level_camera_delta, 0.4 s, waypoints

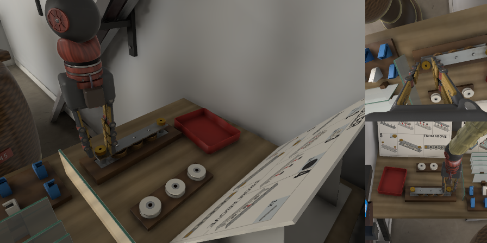R -177 349 405, -1 100 0, 82 0 57, 33. Camera 418, 3 56 83, 100 -5 0

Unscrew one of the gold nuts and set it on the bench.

R500500500499605500500
